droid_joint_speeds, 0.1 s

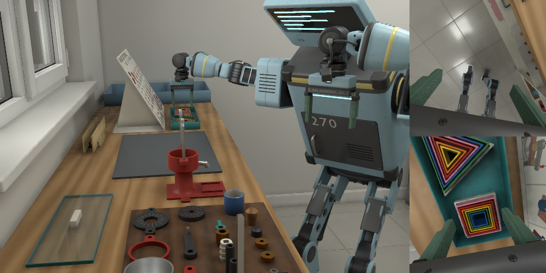R joints -53 55 102 54 78 -101 -117, -28 -840 913, 1 -1 -100, 70 -72 1, 75. L joints 145 30 -85 109 115 -98 82, 421 99 1051, 0 0 -100, 0 -100 0, 110. Torso joints 347. Base. Camera 1476 542 1328, -74 -61 -28, -63 77 -2

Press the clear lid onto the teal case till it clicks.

[0.24, -0.34, -0.11, 1.25, 0.08, -0.20, 1.18, 0.63, 0.00, 0.00, 0.00, 0.00, 0.00, 0.00, 0.00, 0.00, 0.000, 0.000, 0.000, 0.00]
